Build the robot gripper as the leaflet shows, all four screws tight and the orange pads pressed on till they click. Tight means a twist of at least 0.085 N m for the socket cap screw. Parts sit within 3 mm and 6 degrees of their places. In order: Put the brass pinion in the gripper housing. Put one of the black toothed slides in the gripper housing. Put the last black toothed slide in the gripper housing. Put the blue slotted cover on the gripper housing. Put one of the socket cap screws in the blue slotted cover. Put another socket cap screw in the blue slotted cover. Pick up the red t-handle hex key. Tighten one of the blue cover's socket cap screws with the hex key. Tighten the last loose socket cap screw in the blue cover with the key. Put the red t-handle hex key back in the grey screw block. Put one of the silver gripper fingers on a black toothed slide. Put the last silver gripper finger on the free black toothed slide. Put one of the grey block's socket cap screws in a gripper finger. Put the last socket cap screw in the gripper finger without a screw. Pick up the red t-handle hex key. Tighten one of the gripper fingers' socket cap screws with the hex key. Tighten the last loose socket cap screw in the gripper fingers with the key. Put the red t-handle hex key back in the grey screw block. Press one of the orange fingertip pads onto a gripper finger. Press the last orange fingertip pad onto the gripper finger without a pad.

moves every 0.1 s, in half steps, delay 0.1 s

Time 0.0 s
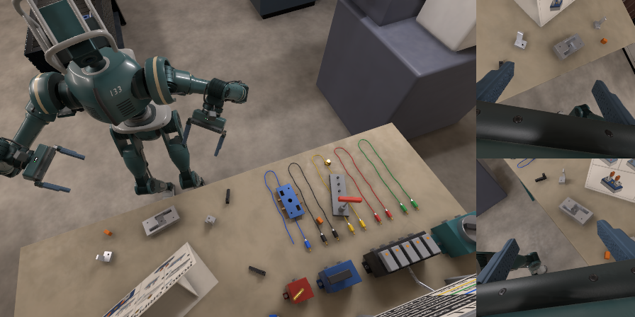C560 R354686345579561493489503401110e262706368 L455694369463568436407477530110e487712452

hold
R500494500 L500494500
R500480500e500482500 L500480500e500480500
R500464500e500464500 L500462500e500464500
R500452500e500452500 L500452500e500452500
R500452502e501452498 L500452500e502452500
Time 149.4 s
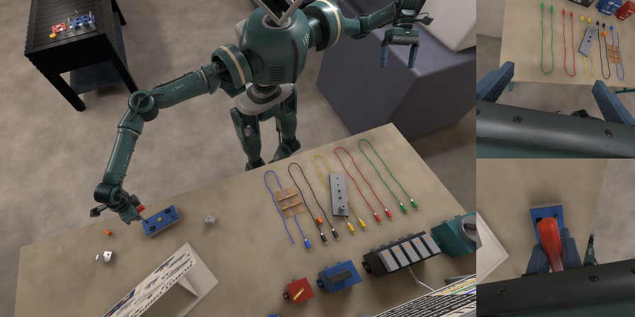C560 R393731321501600499450501587016e413660392 L640680443494568426404477487110e632699533

R500500500502616500500
R500500500502616500500
R500500502500616500500e496502501
R500500502500616500500
R500500500500616500500
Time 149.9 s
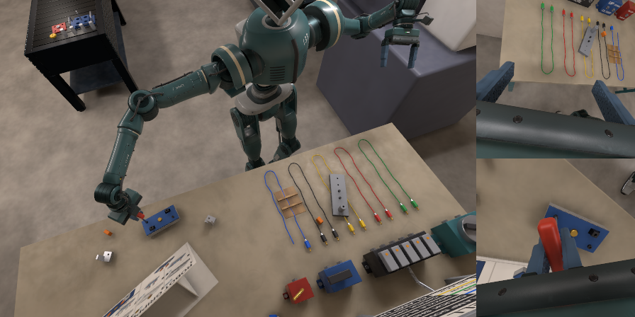C560 R393731321501600499540500592016e413659392 L640680443494568426404477487110e632699533

R500500500501616498500
R500500500501614498500
R500500500500608500500
R500500500500570500500
hold
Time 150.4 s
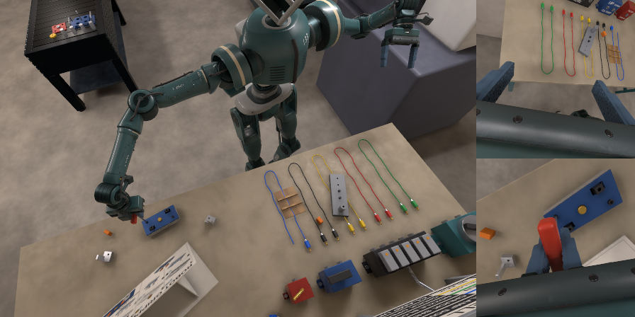C560 R393731321501600499600499507016e413659392 L640680443494568426404477487110e632699533

R500500500500504500500
R500500500
hold
hold
R498494500500492500500
R498488500500478500500
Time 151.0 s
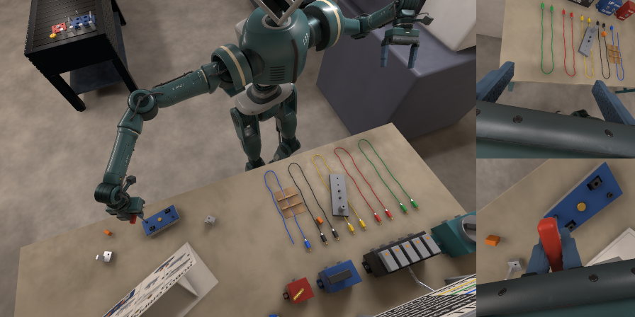C560 R393731321501600499600499502016e413658392 L640680443494568426404477487110e632699533

R498486500500444500500
R500494500499410502500e495508505
R500500500499390502500
R500500500500386500500
R498500500500386500500
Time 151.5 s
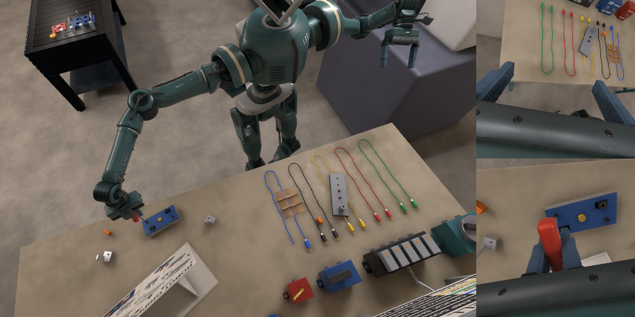C560 R393729321501600499582500557016e412659393 L640680443494568426404477487110e632699533

R500500498500386500500
R500500500499386502500
R502500500499386502500
R500500500499386502500
R500500498500386500500
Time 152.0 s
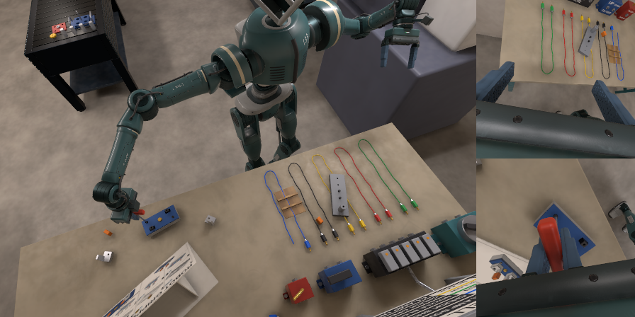C560 R393729321501600499494501600016e412659392 L640680443494568426404477487110e632699533

R500500498500386500500
R502500500498386500500
R502500500499386502500
R500500500499386502500e497506505
R500500500500386500500
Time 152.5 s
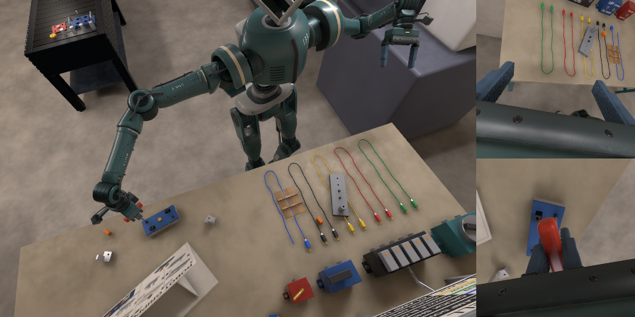C560 R393729320501600499417502556016e412659392 L640680443494568426404477487110e632699533

R500500500500386500500
R500500500500386502500
R502500500499386502500
R502500500498386500500
R500498500500386500500
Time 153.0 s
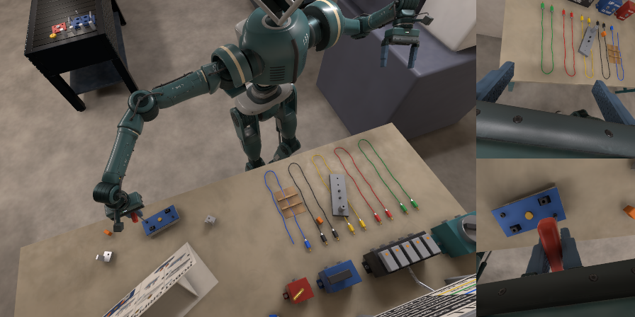C560 R393729320501600499414500449016e412660392 L640680443494568426404477487110e632699533

R500498502500386500500
R500500502500386500500
R500500502498386500500e497504503
R500500500499386502500
R500500500499386502500
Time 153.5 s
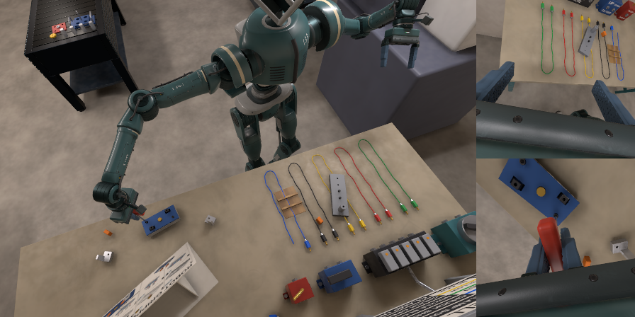C560 R393729321501600499499499400016e412660392 L640680443494568426404477487110e632699533

R498500500500392502500
R500504500500432500500
R500508500500474500500
R500508500
R500506500500506500500
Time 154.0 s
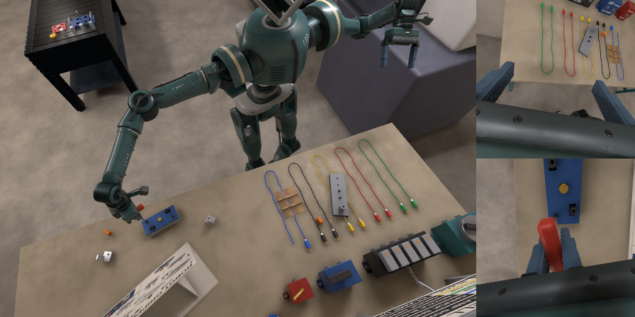C560 R393730321501600499565499424016e412660392 L640680443494568426404477487110e632699533

R500502500500544500500
R500502500500584500500
R500500500502604500500
R498500500502608500500e498506500
R498502500500610500500
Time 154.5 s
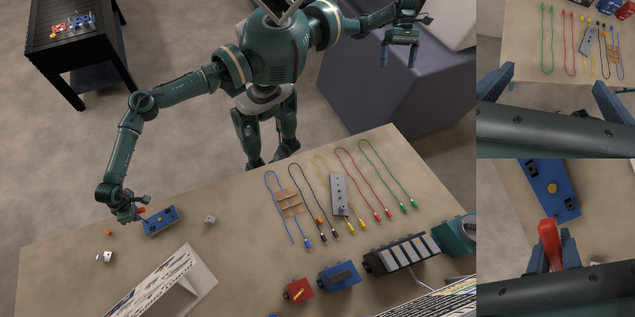C560 R394731321501600499531499405016e412660392 L640680443494568426404477487110e632699533

R500502500500610500500
R498502500502610500500
R498500499502610500500
R498500500502610500500
R498502500500608500500
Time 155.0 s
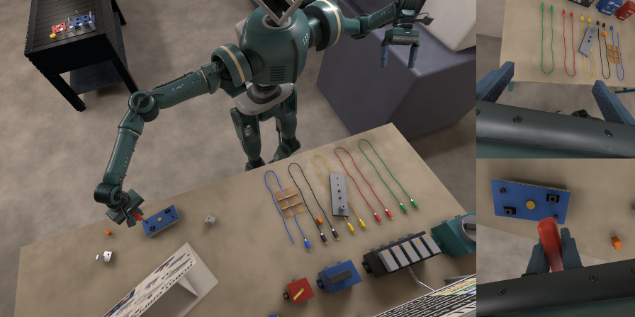C560 R393731320502600499430501428016e413660392 L640680443494568426404477487110e632699533

R498502500500608500500
R498502500502608500500
R498502500502610500500
R500502500502610500500e499504502
R500500500502608500500
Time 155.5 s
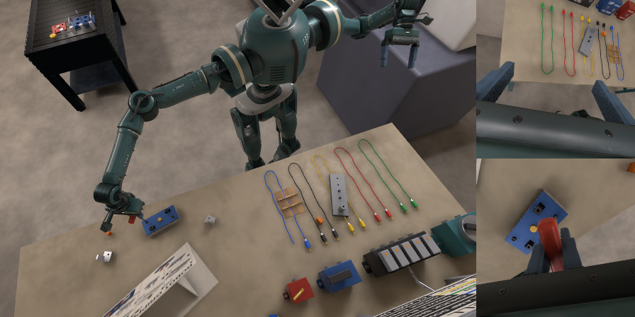C560 R393731320502600499402502518016e413659392 L640680443494568426404477487110e632699533

R500500500502602500500
R498500500502566500500
hold
R500500500500504502500
hold
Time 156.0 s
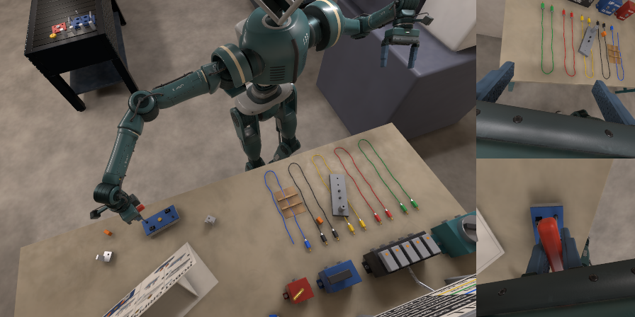C560 R393731320502600499435502576016e413660392 L640680443494568426404477487110e632699533

hold
R498500500500522500500
R498500500500544500500
R498500500500556500500
R498500500500556500500
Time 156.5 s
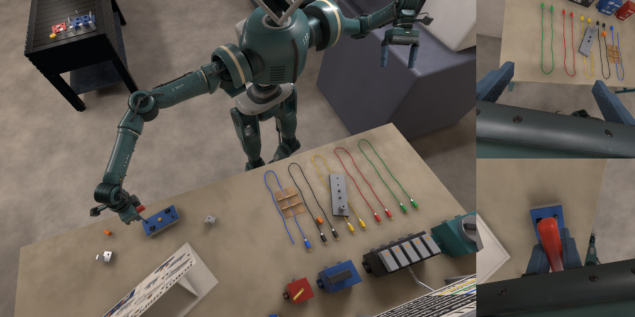C560 R393731320501600499444501583016e413660392 L640680443494568426404477487110e632699533

R500500500500556500500
R500500500500556500500
R500500500500556500500
R500500500502558500500
R500500500502556500500
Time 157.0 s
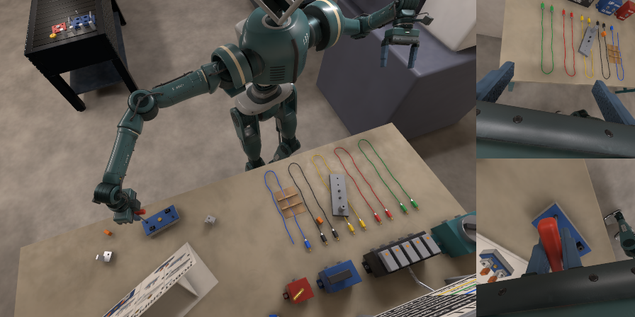C560 R393731321501600499496501600016e412659392 L640680443494568426404477487110e632699533

R500500500500556500500
R500500500500556500500
R500500500500556500500e498504500
R500500500500556500500
R500500500500556500500
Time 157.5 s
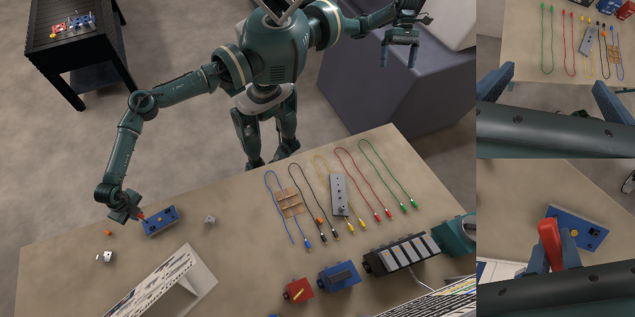C560 R393731321501600499546500589016e413659392 L640680443494568426404477487110e632699533

R498500500500558500500
R498500500500558500500
R498500500500556500500
R500500500500556500500
R500500500500556500500
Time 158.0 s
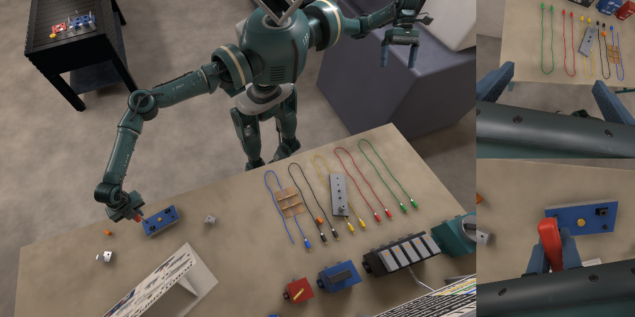C560 R393731321501600499583499555016e413659392 L640680443494568426404477487110e632699533

R500500500500552500500
R498500500500534500500
hold
hold
hold
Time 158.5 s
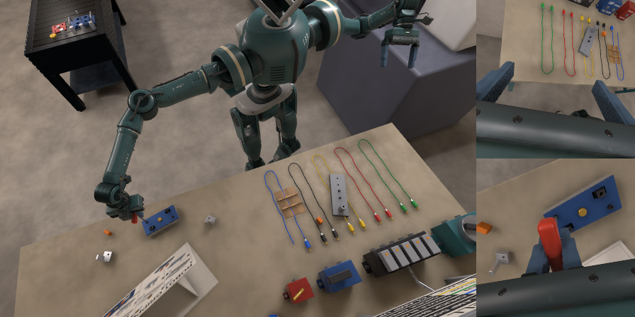C560 R393731321502600499597499523016e413658392 L640680443494568426404477487110e632699533

R500494500500492502500
R500490500500478502500
R500490500500444502500
R500496500500410500500e498508500
R500500500500392500500
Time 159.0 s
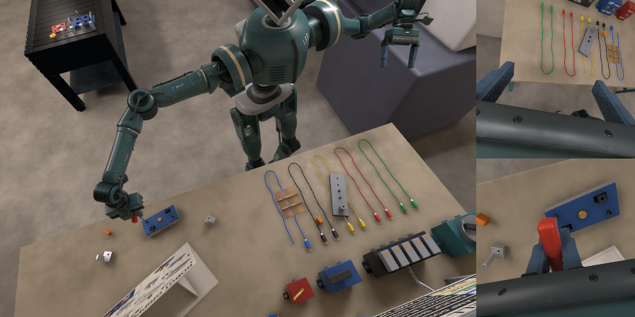C560 R393730321501600499591500541016e412658392 L640680443494568426404477487110e632699533

R500500498498388500500
R500500500499388502500
R500500500499388502500
R500500500500386502500
R500500500500386500500
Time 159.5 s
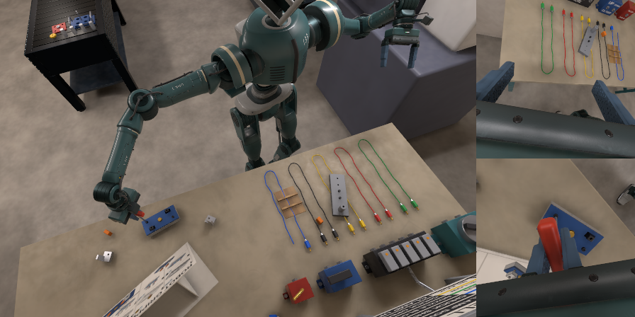C560 R393730321501600499516501599016e412659392 L640680443494568426404477487110e632699533

R500500500500388500500
R500500500498388500500
R500500498499388502500e499504502
R500500500499386502500
R502500500500386500500
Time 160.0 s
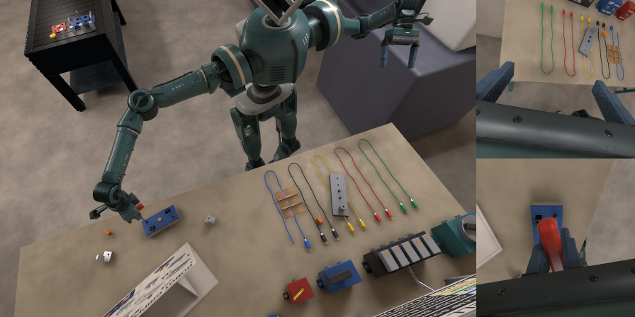C560 R393730321501600499425501566016e412659392 L640680443494568426404477487110e632699533

R500500500500388500500
R500500500500388500500
R500500500499396502500
R502504500498432500500
R500508500500472500500
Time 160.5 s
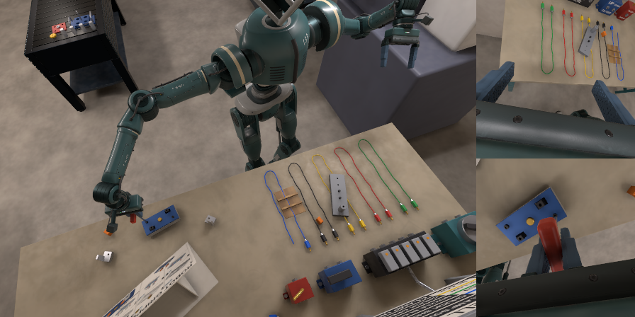C560 R393730321501600499404501473016e412659392 L640680443494568426404477487110e632699533

R500508500
hold
R500502500
hold
hold
R498502500500522500500
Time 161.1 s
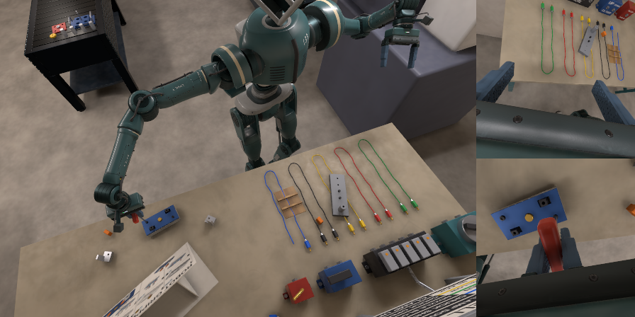C560 R393731320501600499408501461016e413659392 L640680443494568426404477487110e632699533

R498502500500544500500
R498500500500554500500
R500500500502554501500e500504500
R500500500502556501500
R498500500500556500500
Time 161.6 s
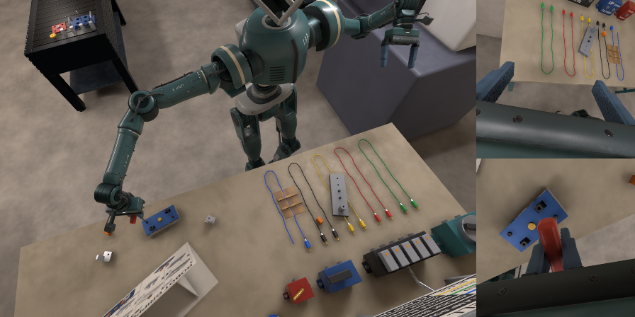C560 R393731320501600499400501500016e413660392 L640680443494568426404477487110e632699533

R498500500500554500500
R498500500500554500500
R500500500502554501500
R500500500500554500500
R498500500500554500500
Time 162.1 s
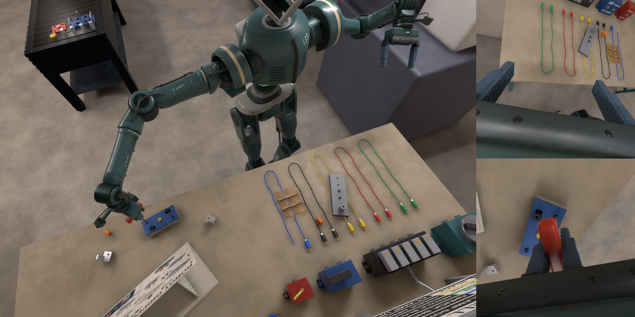C560 R393731320501600499412501548016e413659392 L640680443494568426404477487110e632699533

R498500500500554500500
R498500500502554500500
R500498500502554501500
R500498500500556502500e496506501
R500498500500556500500
